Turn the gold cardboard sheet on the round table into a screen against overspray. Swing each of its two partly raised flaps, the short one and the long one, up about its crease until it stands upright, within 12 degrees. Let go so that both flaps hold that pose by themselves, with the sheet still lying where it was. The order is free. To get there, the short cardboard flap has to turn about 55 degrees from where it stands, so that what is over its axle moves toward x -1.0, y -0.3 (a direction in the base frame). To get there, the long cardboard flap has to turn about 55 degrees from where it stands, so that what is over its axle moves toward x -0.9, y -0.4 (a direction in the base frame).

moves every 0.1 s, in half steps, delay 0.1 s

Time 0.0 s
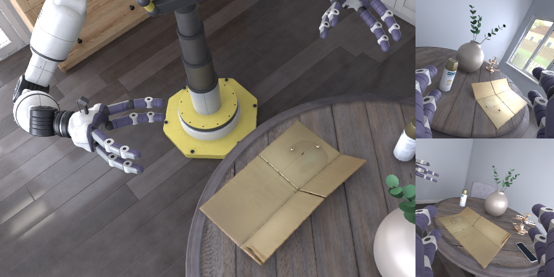C558 R424756417598507482485471405202t529383735i529616735m471616735r471384735e280811512 L596764506497507400408460500202t529617735i529383734m471383734r471617734e582836678

hold
R503506497501502502500 L497504490502502499500
R509514492503506503500 L490508472504508499500
R517524486505510506500 L484514450507514499500
R521532482506512508500 L478518434512518498500
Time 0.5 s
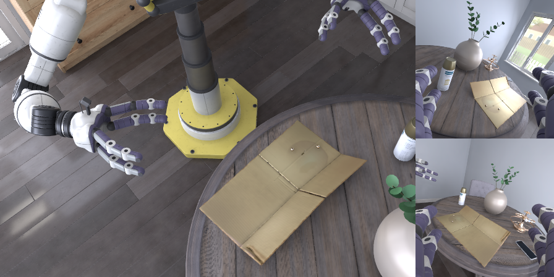C558 R426758416598509480483472405202t529383735i529616735m471616735r471384735e279810512 L594766502493509401408461503202t529617735i529383734m471383734r471617734e584835676

R523538478508514509500 L474522423513520497500
R527546477509516513500 L470526412513524497500
R529548475509518513500 L469528408516526497500
R527546477510518512500 L469526411516526497500e572456405
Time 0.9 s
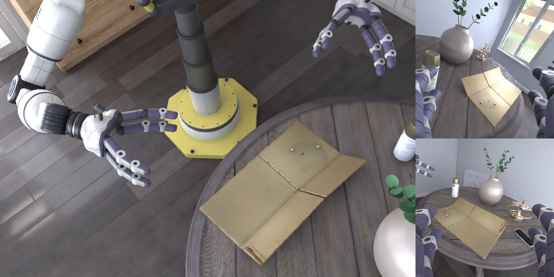C558 R431767410594518471475476406202t529383735i529616735m471616735r471384735e278807509 L587771485478518404408462514202t529617735i529383734m471383734r471617734e600828662

R527544477510518512500 L467524412515524496500e569448408
R527544477509518513500 L469526411513524497500
R527544477509518513500 L473526413514524498500e518484379
R527544477510518512500 L469524411514524498500e494500363
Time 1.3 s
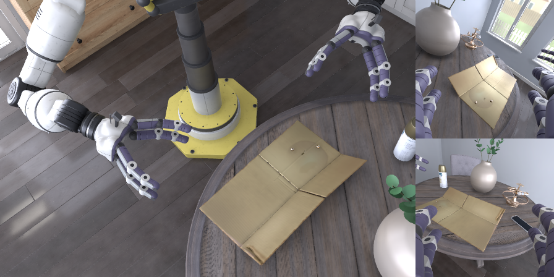C558 R437777404588528461465481408202t529383735i529616735m471616735r471384735e280805504 L580777466462529412411462527202t529617735i529383735m471383735r471617734e614817642

R531548474510518512500 L464526402515524496500e496486359
R532548473509518513500 L467526402515524496500e502468367
R532546476509518513500 L468524407516524497500e498462371
R531546474510518512500 L467526405515522496500e492458370
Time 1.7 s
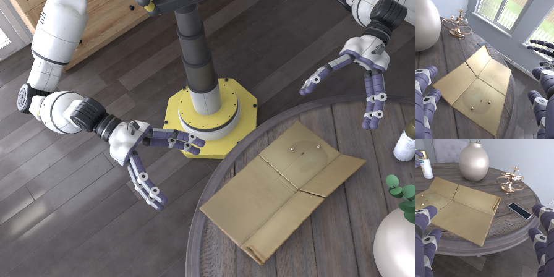C558 R443788398579539452455483412202t529383735i529616735m471616735r471384735e290809499 L571783447445538425417461540202t529617735i529383735m471383735r471617734e613815613

R532548473510518512500 L466528401516522494500e484454370
R531548474510516512500 L467528402516520494500e477450370
R532544476509518513500 L468526404516520494500e469442371
R533546474510518515500 L467528402515520493500e462434372
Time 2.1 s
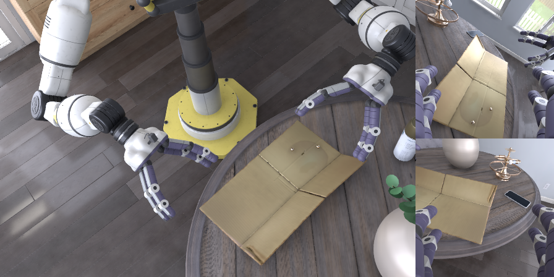C558 R449799392569549447446486417202t529383735i529616735m471617735r471384735e303813494 L563790426433547442426457551202t529617735i529383735m471383735r471617735e609805584

R533546474510518512500 L467526402515518493500e455424373
R529542475509516511500 L470524412513516494500
R523536481508514509500 L472518424512514492500
R521528485506510508500 L479518439509508492500
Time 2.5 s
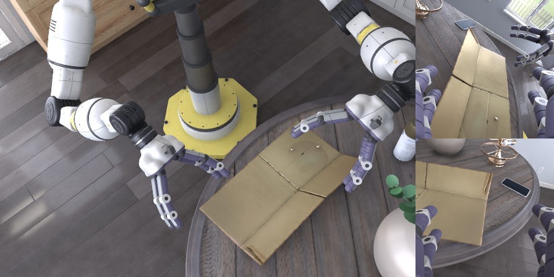C558 R456809386557559443437486424202t529383735i529617735m471617735r471383735e317816488 L555795408425552460436453560202t529617735i529383735m471383735r471617735e599788555

R515520490504508507500 L484512456506504492500
R506510495 L495508478
hold
hold
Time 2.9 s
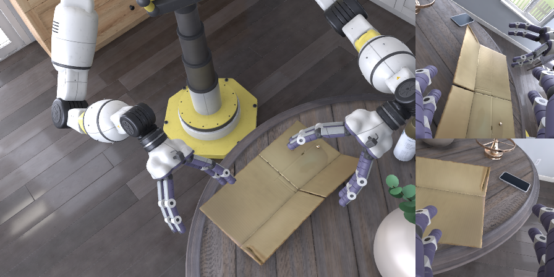C558 R458813384552562441434486426202t529383735i529616735m471617735r471383735e325816486 L553798401424556466437452562202t529617735i529383735m471383735r471617735e591775541

hold
hold
R512512490 L485512492
R523524478502500499500 L467526483500498500500
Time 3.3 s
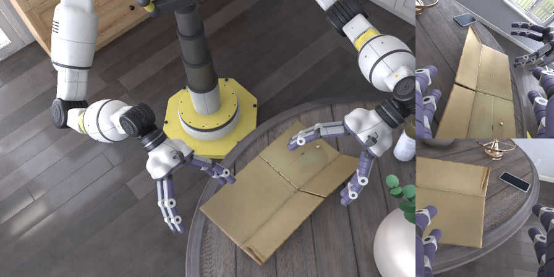C558 R458812384552562441434486426202t529383735i529616735m471617735r471383735e324816486 L553798401425557465436453561202t529617735i529383735m471383735r471617735e592777543

R532536467 L454538476
R534540466 L451540476
R532534470 L452538478
R522526476 L459534480
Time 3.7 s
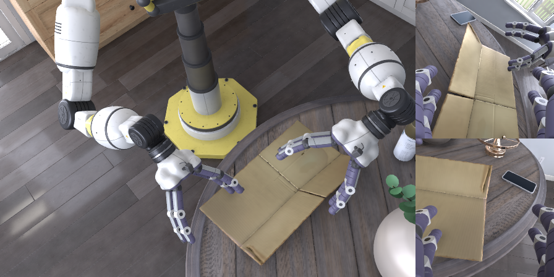C558 R465820377552563443434487426202t529383735i529616735m471616735r471383735e331817485 L543806396425557465436453560202t529617735i529383735m471383735r471617735e587779540

R511520488 L469520492
R506518498 L475506505499500498500
R500510500 L485494516496500495500
R500508500498500501500 L487486522493502495500e510526521
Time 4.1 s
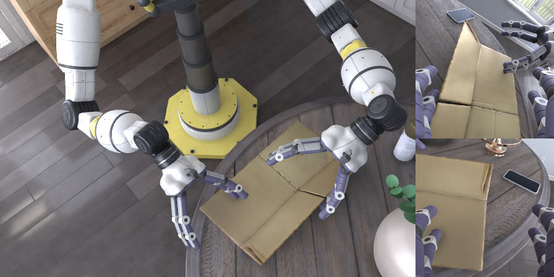C558 R467824375553563443434488426202t529383735i529617735m471617735r471384735e334818485 L536809395426557464435454561202t529617735i529383735m471382734r471617735e584782540

L481484530492504494500e511530522
L477480532492506494500
L474482538492508494500
Rr500499500 L471482543491508492500m500502501
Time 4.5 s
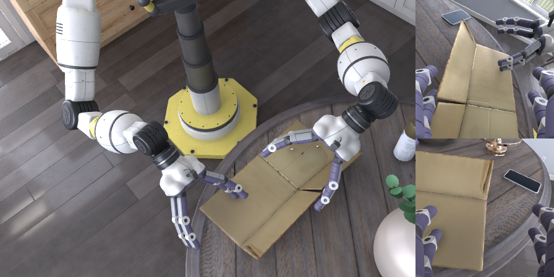C558 R467824375553563443434488426202t529383735i529617735m471617735r471384735e334818485 L532805401429560462434463565202t529617735i529383735m471382734r471617735e587788545

L469486547491508492500
L466492547491508492500
L469498544492508494500
L471500540493508495500
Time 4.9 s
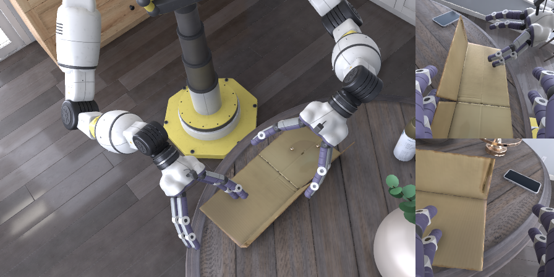C558 R467824375553562443434488426202t529383735i529617735m471617735r471384735e334818485 L526803411433563460434474570202t529617735i529383735m471384735r471617735e592793553

L479502531496508498500m500500499e501520517
L484502521497506500500e495516510
Rr500498499 L489502512m500499500
hold
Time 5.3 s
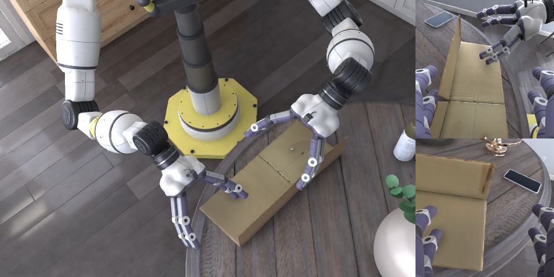C558 R467824375553563443434488426202t529383735i529617735m471617735r471384735e334818485 L522803417434563459435478573202t529617735i529383735m471384734r471617735e593798558

hold
hold
R496488501 L512484498
R487468503e488486489 L524466501
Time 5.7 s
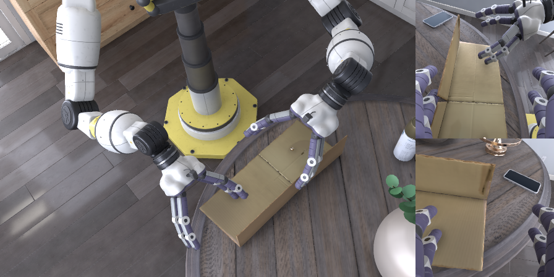C558 R467824375553563443434488426202t529383735i529617735m471617735r471383735e334818485 L521803418433563460436478573202t529617735i529383735m471383735r471617735e593798558

R476446512e476480487 L536448509
R466438528r500501500 L540436516
R458438543 L542426525
R453442553 L543422535
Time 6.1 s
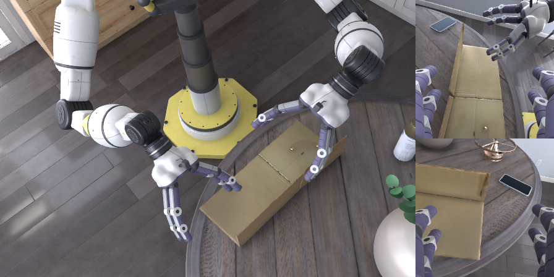C558 R461813379552562441434486426202t529383735i529617735m471617735r471383734e330815484 L529791420433562460436478573202t529617735i529383735m471383735r471617735e597793558

R454448557 L538422539
R457456555 L534430537e525474505
R467470544 L523450530
R475480532e474488501 L517464523
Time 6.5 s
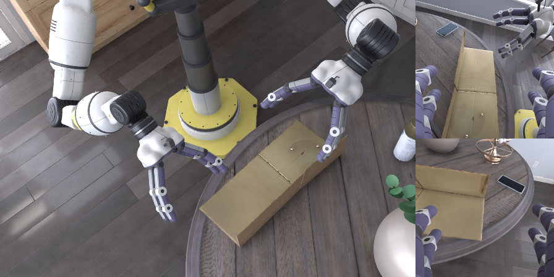C558 R452802391552561441434486426202t529383735i529617735m471617735r471383734e320814486 L537775428433563459435478573202t529617735i529383735m471383735r471617735e604787560

R487488519 L509476513
hold
hold
hold
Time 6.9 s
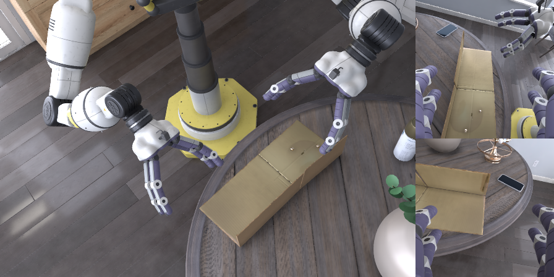C558 R449800395552562442434486426202t529383735i529617735m471617735r471383734e317813486 L539771430433563460436478573202t529617735i529383735m471383735r471617735e606785561

hold
hold
hold
hold
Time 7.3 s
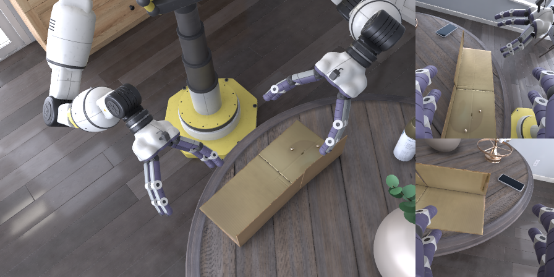C558 R449800394552562442434486426202t529383735i529617735m471617735r471383734e317813486 L539772430433563460436478573202t529617735i529383735m471383735r471617735e606785561

hold
hold
hold
hold
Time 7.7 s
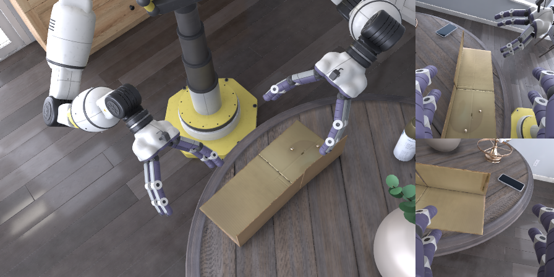C558 R449800394552562442434486426202t529383735i529617735m471617735r471383734e317813486 L539772430433563460436478573202t529617735i529383735m471383735r471617735e606785561

hold
hold
hold
hold
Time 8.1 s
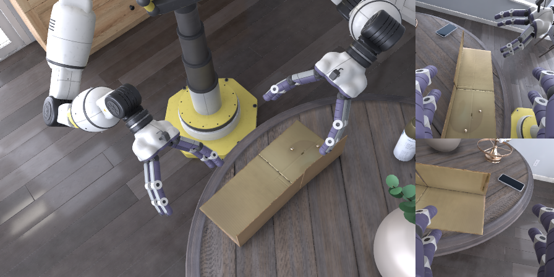C558 R449800394552562442434486426202t529383735i529617735m471617735r471383734e317813486 L539772430433563460436478573202t529617735i529383735m471383735r471617735e606785561

done
